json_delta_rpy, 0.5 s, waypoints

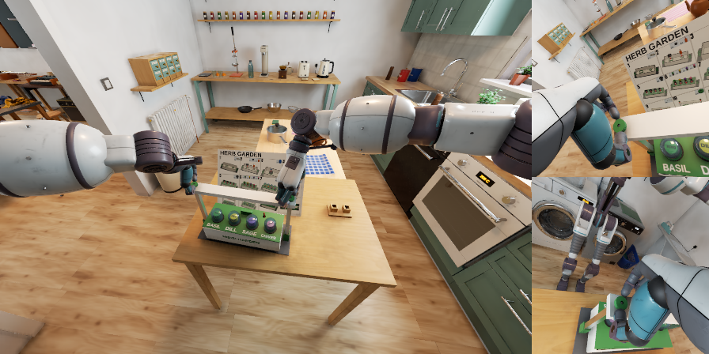R 582 -18 257, 0 2 -100, -90 44 1, 16, tips 24 33 133, 25 83 135, 9 55 92. L 607 338 258, 0 -1 -100, -95 -30 0, 16, tips 25 -33 133, 26 -84 135, 9 -54 93. Base. Camera 161 10 713, 75 9 -65, 12 -99 0

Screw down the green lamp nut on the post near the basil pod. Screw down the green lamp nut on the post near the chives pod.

{"right": {"position": {"x": -3.3, "y": -0.8, "z": -2.0}, "rotation": {"roll": -0.9, "pitch": 0.0, "yaw": 56.6}, "grip": 0.14, "thumb": {"thumb_x": -0.1, "thumb_y": 0.0, "thumb_z": 0.0}, "index": {"index_x": -0.1, "index_y": -0.1, "index_z": 0.0}, "middle": {"middle_x": 0.0, "middle_y": -0.1, "middle_z": -0.4}}, "left": {"position": {"x": -3.8, "y": -0.9, "z": -2.0}, "rotation": {"roll": 0.4, "pitch": -0.2, "yaw": 56.7}, "thumb": {"thumb_x": 0.0, "thumb_y": 0.1, "thumb_z": 0.0}, "index": {"index_x": -0.3, "index_y": -0.3, "index_z": 0.2}, "middle": {"middle_x": 0.0, "middle_y": -0.1, "middle_z": -0.5}}, "base": {"forward": 0.8, "left": 0.3, "turn_left": 0.0}}
